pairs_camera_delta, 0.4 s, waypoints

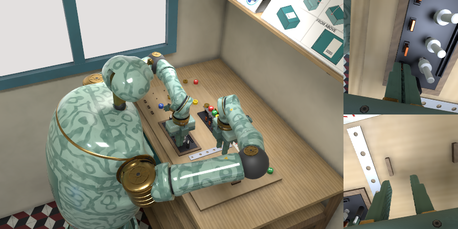R 194 131 1357, -3 76 65, 42 60 -68, 30. L 32 117 1452, -3 77 64, 91 -25 33, 2. Base. Camera 1080, 2 -76 -65

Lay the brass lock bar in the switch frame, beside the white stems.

R: position x=+1 y=+0 z=+0 rotation rx=-0.3 ry=-0.2 rz=+0.2 | L: position x=+0 y=-2 z=-2 grip=+11 | base forward=+0 left=+0 turn_left=+0.0
